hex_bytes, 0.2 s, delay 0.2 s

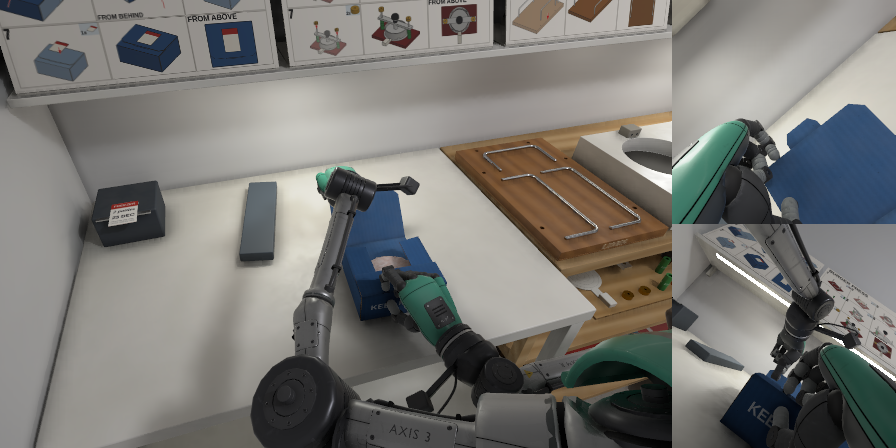R 84 537 471, -41 57 71, -30 -82 49, 7, tips 18 31 107, 18 62 108, 6 44 74, -10 40 66, -21 39 60. L 18 523 692, -4 95 30, 12 31 -94, 27, tips 16 -18 106, 16 -76 106, 6 -44 74, -10 -40 66, -22 -39 59. Base. Camera 1406, 0 63 77, 100 0 0

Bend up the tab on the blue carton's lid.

800800800800800800EF58008008008008008008008008008008008008008008008147FF78F8FA80181AC278008008008047F680D800800800800800800800800800800800800
